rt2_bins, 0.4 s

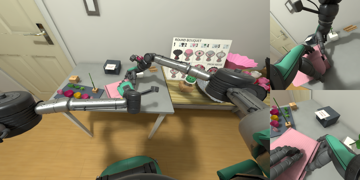R 586 -94 60, -36 34 -87, 90 38 -23, 68, tips 17 -12 123, 15 99 125, 7 43 74, -10 40 66, -21 39 60. L 487 -81 80, 35 -13 -93, -92 -22 -32, 96, tips 15 14 122, 21 -105 124, 4 -107 125, -12 -107 122, -28 -103 103. Base. Camera 146 -19 490, 64 -18 -75, -23 -97 3

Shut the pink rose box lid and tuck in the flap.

0 128 128 128 128 128 128 115 128 128 128 128 128 128 128 128 128 128 128 128 128 128 128 139 131 134 129 125 128 10 128 128 129 128 128 128 128 128 128 128 128 128 128 128 128 128 128 128
